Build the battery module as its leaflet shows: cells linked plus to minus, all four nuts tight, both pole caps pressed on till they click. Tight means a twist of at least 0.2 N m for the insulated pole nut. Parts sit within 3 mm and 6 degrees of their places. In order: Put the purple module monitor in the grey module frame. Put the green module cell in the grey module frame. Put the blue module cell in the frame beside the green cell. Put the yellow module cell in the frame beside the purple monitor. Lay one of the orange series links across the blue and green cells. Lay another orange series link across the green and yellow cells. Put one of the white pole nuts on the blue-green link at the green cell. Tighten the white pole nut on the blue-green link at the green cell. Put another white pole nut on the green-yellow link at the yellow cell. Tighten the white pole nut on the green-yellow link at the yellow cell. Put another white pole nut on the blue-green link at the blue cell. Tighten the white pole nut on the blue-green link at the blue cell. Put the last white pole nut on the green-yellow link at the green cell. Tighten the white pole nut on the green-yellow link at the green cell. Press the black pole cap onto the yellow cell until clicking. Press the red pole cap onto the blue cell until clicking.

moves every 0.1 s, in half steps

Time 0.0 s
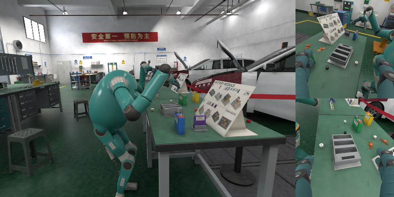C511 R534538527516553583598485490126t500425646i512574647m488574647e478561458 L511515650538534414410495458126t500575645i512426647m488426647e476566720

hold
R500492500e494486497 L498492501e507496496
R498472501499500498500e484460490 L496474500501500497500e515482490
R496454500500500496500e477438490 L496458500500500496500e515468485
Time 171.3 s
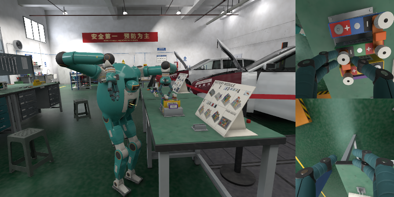C511 R450545479513595471511527595032t500475646i512524647m488524647e369486509 L537558579500600500600500495028t500523645i512478647m488478647e558509650

L499502503501384502500t500497500i500505500m500505500
L499502503503382501500t500496500
L498500501502400499500t500496500i500505500
L500500500500480500500t500499500i500501499m500502499
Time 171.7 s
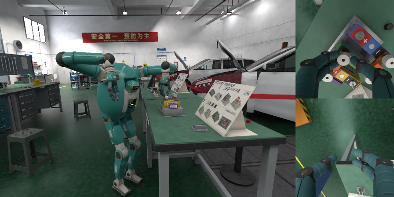C511 R450545479513595471511527595032t500475646i512524647m488524647e369486509 L537559580500600500570500571021t500519645i512482647m488481647e558508650

L502500499498568501500t500495498i500504498m500506498
L504500498498608501500t500492497i500507497m500508497
L502500499499616498500t500491496i500508497m500508497
L499500498499616498500t500491496i500509497m500509496
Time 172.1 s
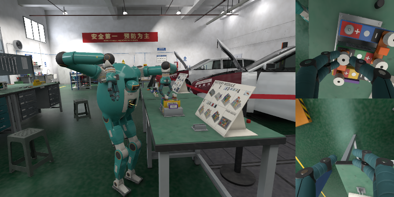C511 R450545479513595471511527595032t500475646i512524647m488524647e369486509 L537559579500600500599500512018t500517644i512482646m488483646e558510650

L499498498500618500500
L499498498500618500500t500488496i500511497m500511497
L499498498497618499500t500487495m500511496
L499498498497616499500i500511496
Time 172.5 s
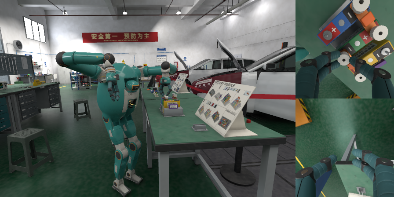C511 R450545479513595471511527595032t500475646i512524647m488524647e369486509 L537559579500600500572500430017t500518644i512483646m488484646e557511650

L499498498500616500500m500511496
L499500498500616500500t500488496i500510497m500510497
L497498499497616499500t500489496i500509497m500509497
L498498501497618499500t500490496
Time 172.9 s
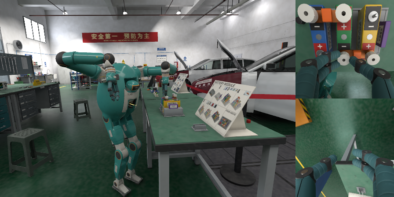C511 R450545479513595471511527595032t500475646i512524647m488524647e369486509 L536559579500600500491500400017t500518645i512483646m488483646e557511649

L498500501500616500500t500490496i500508497m500509497e499496503
L498500501500616500500t500491496m500508497
L498500501498618501500t500492497i500507498
L499500503498616501500m500507498
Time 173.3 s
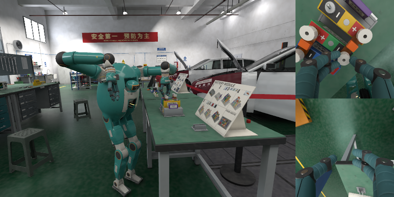C511 R450545479513595471511527595032t500475646i512524647m488524647e369486509 L536559579500600500418500443017t500518645i512483646m488484646e557511649

L499500503500616500500
L499500503499616498500
L499500503498618501500
L499500503500618500500
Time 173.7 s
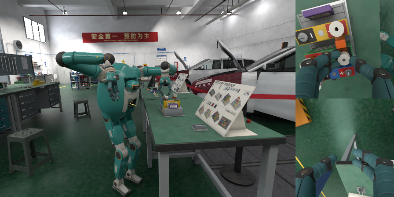C511 R450545479513595471511527595032t500475646i512524647m488524647e369486509 L536559579500600500404500528018t500518645i512483646m488483646e557512650

L501500502500616500500
L501500502500616500500
L502500504498616501500t500494498i500505498m500505498
L502500504498618501500t500498499i500502499m500502499
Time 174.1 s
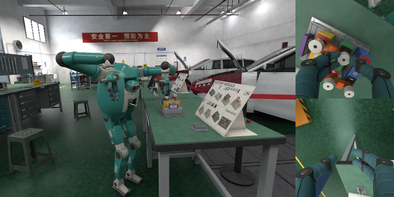C511 R450545478513595471511527595032t500475646i512524647m488524647e369486509 L536559580500600500461500592018t500518645i512483646m488483646e557513650

L501498502500602500500t500501500i500499500m500499500
L501498502500518500500t500503500i500498500m500498500
L498498501500430500500t500503500i500498500m500497500
L497498499502390499500m500498500
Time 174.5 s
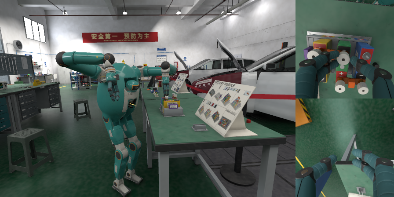C511 R450545479513595471511527595032t500475646i512524647m488524647e369486509 L536559580500600500476500597023t500520645i512480647m488480647e557513650

L499500498502384499500
L499500498500384500500
L499500498500382500500
L499498498500382500500i500499500m500499500
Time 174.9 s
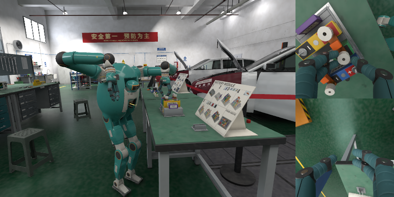C511 R450545479513595471511527595032t500475646i512524647m488524647e369486509 L536559579500600500410500543025t500521645i512480646m488479647e557513650

L498500496501384502500t500501501e502490499
L499500498501384502500
L502500499502384499500t500502501i500499500m500499500
L501498497502384499500t500501500
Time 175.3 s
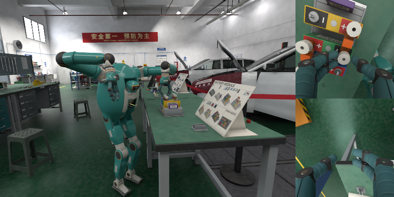C511 R450545479513595471511527595032t500475646i512524647m488524647e369486509 L536559579500600500410500457027t500522646i512479647m488479647e557511649

L501500497500384500500
L502500499500382500500
L504500498500382500500
L504500498500382500500
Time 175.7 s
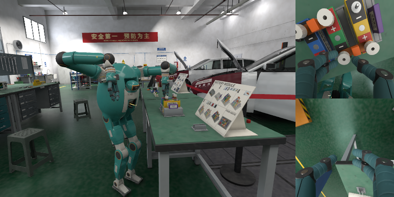C511 R450545479513595471511527595032t500475646i512524647m488524647e369486509 L536559579500600500476500403028t500523645i512478647m488478647e557510649

L503500501501384502500
L501500502503384501500
L501502502503384501500
L501500502500382500500
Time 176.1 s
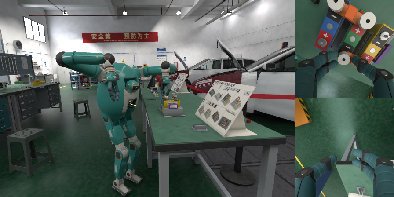C511 R450545479513595471511527595032t500475646i512524647m488524647e369486509 L537559579500600500560500420028t500523645i512478647m488478647e557510650

L501500502500384500500
L501500502503384501500
L501502502503384501500t500496500i500504500m500505500
L499502503500384500500t500495500i500505500
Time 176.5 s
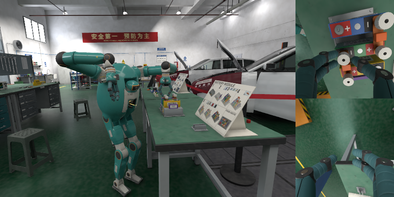C511 R450545479513595471511527595032t500475646i512524647m488524647e369486509 L537559579500600500600500496027t500522645i512479647m488479647e558509650

L498500505500392500500i500505500m500505500
L500500504500430500500t500495500i500505500
L501500502t500501500i500505500m500501499
Lt500495499i500504499m500507498
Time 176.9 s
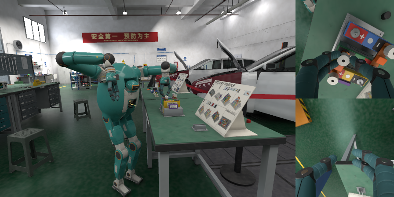C511 R450545479513595471511527595032t500475646i512524647m488524647e369486509 L537559580500600499589500546019t500518646i512484647m488480647e558508651

Lt500486494i500510496m500514495
L500500500500508500500t500479490i500515493m500519493
L502500499500548500500t500481491i500514494
L504500498500592500500t500484493i500512495m500516494
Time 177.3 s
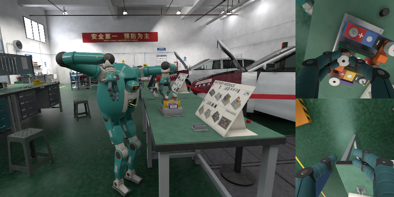C511 R450545479513595471511527595032t500475646i512524647m488524647e369486509 L537559580500600500595500532016t500516645i512485646m488482647e558509651

L504498498500610500500
L501498497499614498500t500482491i500513494m500518493
L501498497497616499500t500479490i500515493m500520492
L501498497498616501500t500477488i500517492m500522491
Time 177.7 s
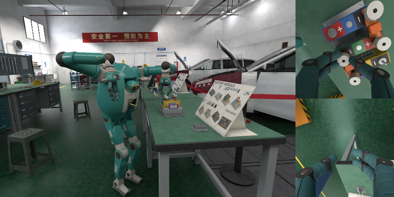C511 R450545479513595471511527595032t500475646i512524647m488524647e369486509 L537559579500600500586500450016t500516645i512486646m488482647e558510651

L500498496500616500500
L498498496499616498500
L496498497497616499500
L497498499497616499500
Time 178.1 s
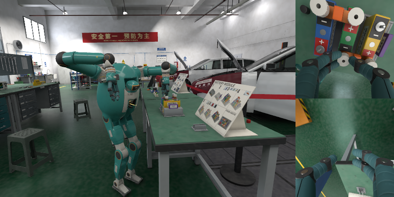C511 R450545479513595471511527595032t500475646i512524647m488524647e369486509 L537559579500600500516500401015t500516645i512486646m488482647e557511650

L497498499499616498500
L497498499500616500500
L496498500500616500500
L496498502497614499500
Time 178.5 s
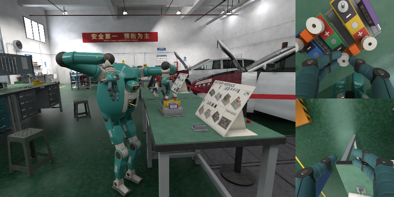C511 R450545478513595471511527595032t500475646i512524647m488524647e369486509 L536559578500600500435500424015t500516645i512486646m488482647e557512649

L496498502498614501500
L497498504500608500500e499494503
L499498503500568500500
Lt500479490i500514494m500520492
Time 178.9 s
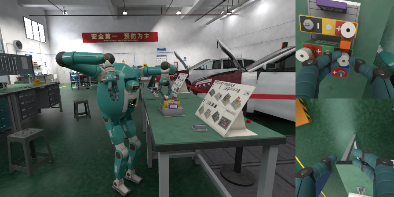C511 R450545478513595471511527595032t500475646i512524647m488524647e369486509 L536559578500600500401500486015t500516645i512486646m488482647e557511649

Lt500477488i500516493m500522491
hold
L499498503500506500500
L499498503498532501500
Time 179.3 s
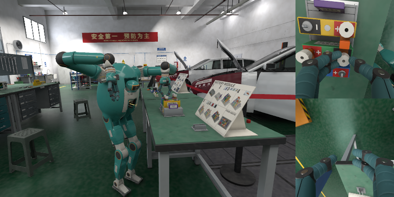C511 R450545478513595471511527596032t500475646i512524647m488524647e369486509 L536559578500600500401500489015t500516645i512486646m488482647e557511649

L499498503498560501500
L500498504500574500500
L500498504500578500500
L500498504500578500500
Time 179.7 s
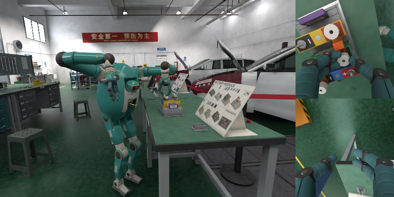C511 R450545478513595471511527595032t500475646i512524647m488524647e369486509 L536559579500600500408500539015t500516645i512486646m488483647e557512649

L500498504500572500500
L501498502500546500500
L500498500498518501500i500519492m500519491
hold
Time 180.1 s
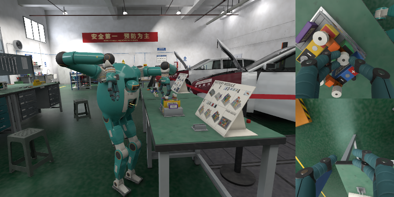C511 R450545479513595471511527595032t500475646i512524647m488524647e369486509 L536559579500600500426500567015t500516645i512484646m488484646e557512650

L499498498500502500500
R505500506 Lt500482492i500515494m500514494
R526502536503496501500 Lt500494498i500505499m500505499
R550502569506490499500 L497496499t500501500i500499500m500499500
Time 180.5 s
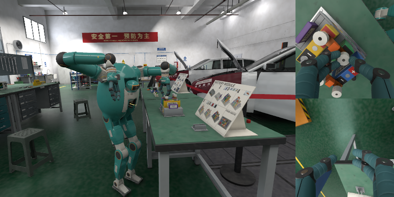C511 R453545482513595472510527596032t500475646i512524647m488524647e370487508 L536559579500600500426500567016t500517645i512484646m488484646e557512650

R562504583506490499500 Lt500502500i500498500m500498500
R562502585506490499500 Lt500503500i500497500m500497500
R560502584508488498500 Lt500503499i500497499m500497499
R560504584508488498500 L500500500t500502500
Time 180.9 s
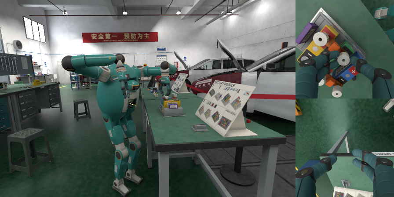C511 R466545501516596478502522598032t500475646i512524647m488524647e383494499 L535559579500600500427500568023t500520645i512480646m488480647e557512649

R562504585506490499500e588526470 Lt500501500
R562502585506490499500 Li500499500
R562502583508490498500 Lm500499500
R562502583508488498500 L501494502t500501500
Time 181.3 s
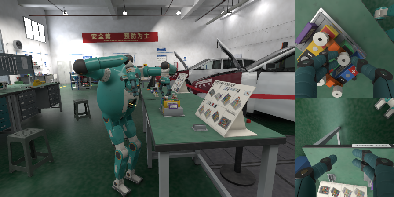C511 R480546520518597484495517598032t500475646i512524647m488524647e404500494 L536559579500600500427500568025t500521645i512479646m488479646e557512649

R562502585505488497500 L505464513499496498500t500502501i500499501
R562502583505490497500 L511436530497492495500t500506501i500495501m500495501e504450529
R562502585508490498500 L521448557495484491500t500512501i500489501m500489501e508450563
R562504585507488496500 L530476584494476488500t500511500
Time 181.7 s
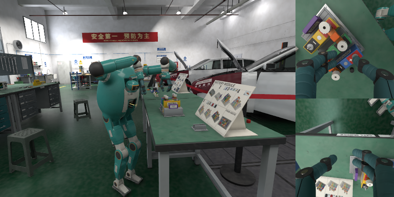C511 R494547538521597490487513598032t500475646i512524647m488524647e427504495 L538549586504600498422505563035t500527646i512475647m488474647e558504657

R563506586507488496500 L536492594493472486500i500492500
R562504585507490496500 L537492596493472486500
R560504584505490497500 L534492595491474487500
R561504586504488495500 L534492595490474485500
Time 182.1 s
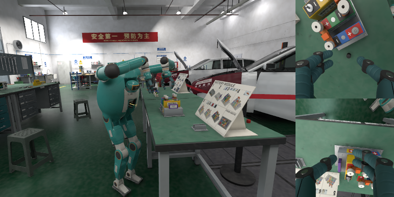C511 R508548557523597496479509597032t500475646i512524647m488524647e448506503 L546547607516598493412517545050t500534645i512467647m488468647e558501682

R562506585506488495500 L536492594491474487500
R562506583507490496500e572502551 L535492592490474489500
R562506583507490496500e567500555 L535492592491472491500
R562506585506490495500 L536492594492472493500
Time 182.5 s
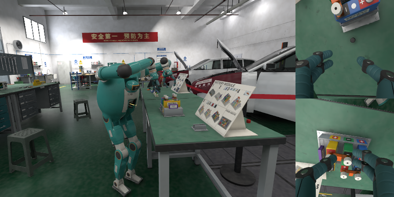C511 R522549576526597503471505596032t500475646i512524647m488524647e464507514 L554545628526596490407528524050t500534645i512467647m488468647e549496707

R562506585506488495500 L536494594493474495500
R562506583506488495500 L535496592495474496500
R562506585506490495500 L535494592496472497500
R562506583503490494500 L536494590497474499500
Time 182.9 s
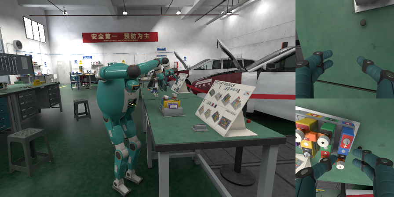C511 R535551595528596509464502593032t500475646i512524647m488524647e477509529 L562544649532594491405532504050t500534645i512467647m488468647e529487727

R562508583505490493500 L537496591498474501500
R562508583506490495500 L538496593501472502500e432474534
R558522580506490495500 L537496591501472502500e443484525
R553540571503490494500 L538496591501472502500
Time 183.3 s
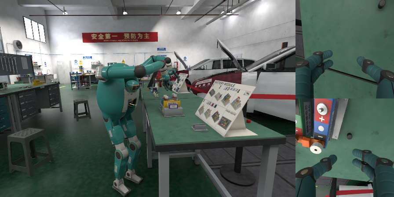C511 R549554614531594515456500590032t500475646i512524647m488524647e486510546 L570543670532595497406531484050t500534645i512467647m488468647e514480735

R537568549502494495500 L538498591503472501500
R520590526503498496500 L537498589503472501500
R508604507 L536508585502474499500
R502598499e496550500 L531516576502478499500
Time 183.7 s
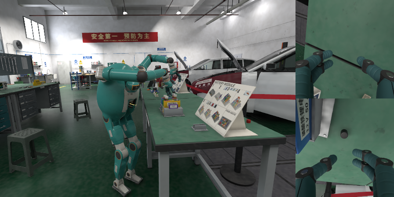C511 R554572621532593517454500589032t500475646i512524647m488524647e488521553 L578543690531595505412531465050t500534645i512467647m488468647e506477737

R500562500 L518512547502486499500
R500520500 L506504515
L501500502
hold
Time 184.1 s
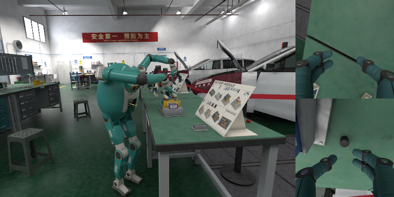C511 R554580621533593517454500589032t500475646i512524647m488524647e487524553 L581545696531595508414532460050t500534645i512467647m488468647e504476737

hold
hold
R494520497500498500500
R489540492
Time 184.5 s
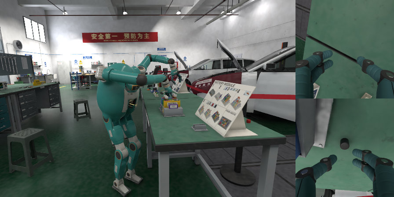C511 R553583621532593517453500588032t500475646i512524647m488524647e487525553 L581545696531595508414532460050t500534645i512467647m488468647e505476737

R492544493
R499536498t500505500i500496500m500496500
R500530500i500495500m500495500
R500522500t500505500i500495500m500495500
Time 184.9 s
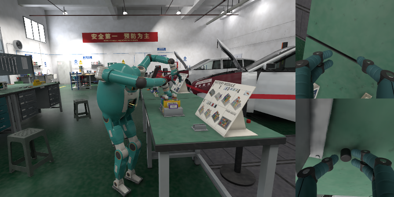C511 R553591620532593517453500588024t500479646i512520647m488520647e486530552 L581545696531595508414532460050t500534645i512467647m488468647e505476737

R500510500t500505500i500495500m500495500
Rt500501500i500499500m500499500
Rt500507498i500495499m500495499 L500502500
R500498500t500513495i500490497m500490497
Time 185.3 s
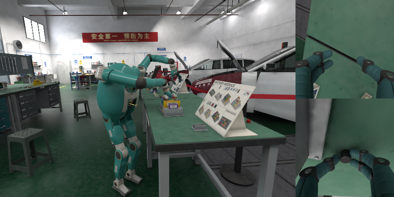C511 R553591620532593517453500588018t500483645i512518646m488517647e485531552 L580545696531595508414532460050t500534645i512467647m488468647e505476737

R500480500t500518492i500486495m500486495
R500458500t500513495i500489497m500489496
R500448500t500509497i500492498m500491497
R500452500t500508497m500492497
